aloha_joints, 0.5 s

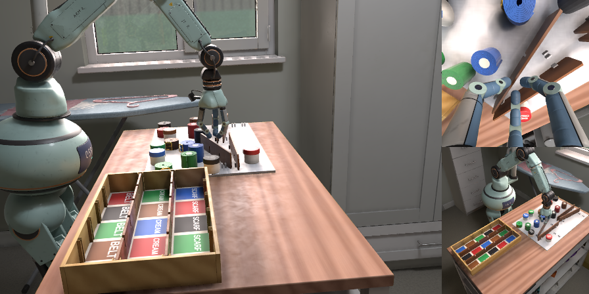R joints -3 39 101 0 35 -15, 506 32 92, 0 0 -100, 95 32 0, 19, tips 0 -17 147, 15 9 147, -15 9 147. Torso joints 314. Base. Camera 441 -1333 475, 6 95 -30, 100 -8 -4
[-0.060, 0.688, 1.757, -0.004, 0.618, -0.261, 0.14, 0.000, -0.017, 0.147, 0.015, 0.009, 0.147, -0.015, 0.009, 0.147, 0.314, 0.000, 0.000, 0.000]

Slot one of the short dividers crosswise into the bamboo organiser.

[-0.064, 0.702, 1.751, 0.002, 0.606, -0.262, 0.14, 0.000, -0.017, 0.147, 0.016, 0.009, 0.147, -0.015, 0.009, 0.147, 0.314, 0.000, 0.000, 0.000]
